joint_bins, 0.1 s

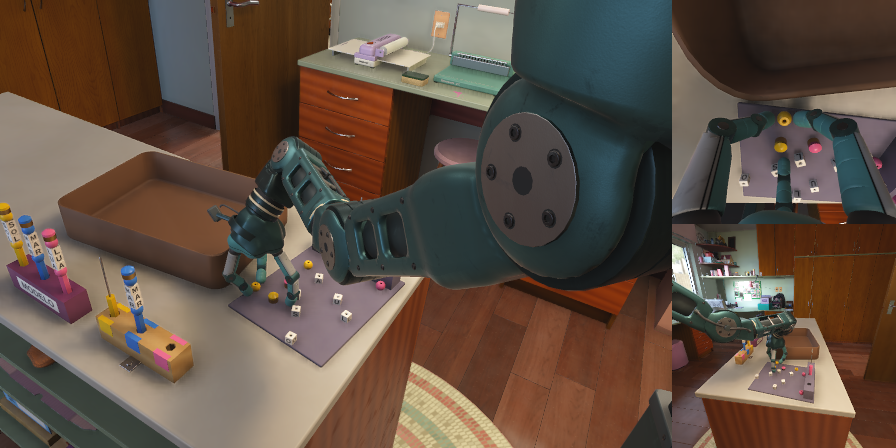R joints 53 43 48 39 -97 83, 439 -367 23, 0 0 -100, -69 -73 1, 56, tips 0 -22 152, 19 11 152, -57 33 153. Torso joints 672. Base. Camera 158 244 614, 20 -80 -56, -96 -28 6

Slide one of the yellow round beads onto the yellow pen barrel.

128 129 126 128 129 127 96 128 128 128 128 128 128 128 128 128 128 128 128 128
